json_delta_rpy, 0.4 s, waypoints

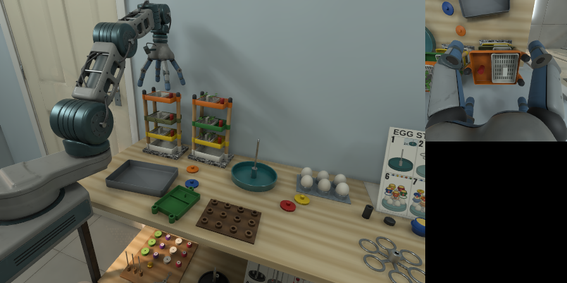R 666 -12 337, 0 0 -100, 70 71 0, 160, tips 0 -94 158, 93 0 158, 0 93 158, -94 0 158. Base. Camera -196 -565 529, 85 30 -42, 35 -93 4

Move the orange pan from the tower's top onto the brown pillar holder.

{"arm": {"position": {"x": 2.3, "y": -2.3, "z": -26.0}, "rotation": {"roll": 0.1, "pitch": -0.8, "yaw": 0.5}, "grip": 0.99, "thumb": {"thumb_x": 0.0, "thumb_y": 5.2, "thumb_z": 0.2}, "index": {"index_x": -4.9, "index_y": 0.0, "index_z": 0.1}, "middle": {"middle_x": 0.0, "middle_y": -4.8, "middle_z": 0.1}, "ring": {"ring_x": 5.0, "ring_y": 0.0, "ring_z": 0.2}}}
